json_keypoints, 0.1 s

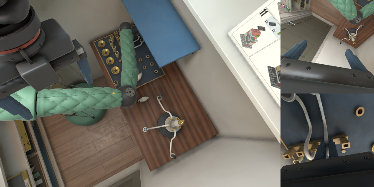R 607 275 105, 3 2 -100, 34 -94 0, 10. L 464 -315 933, -6 -28 -96, 83 51 -20, 110. Base. Camera 601 -399 1215, 5 24 -97, 99 -11 2
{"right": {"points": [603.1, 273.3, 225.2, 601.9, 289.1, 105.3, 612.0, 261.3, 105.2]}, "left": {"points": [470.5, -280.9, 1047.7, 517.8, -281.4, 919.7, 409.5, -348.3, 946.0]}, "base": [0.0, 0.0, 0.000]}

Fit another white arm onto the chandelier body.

{"right": {"points": [603.3, 273.5, 241.2, 603.8, 284.8, 121.3, 610.7, 266.0, 121.2]}, "left": {"points": [470.9, -280.5, 1047.7, 518.1, -281.0, 919.7, 409.8, -347.9, 946.0]}}
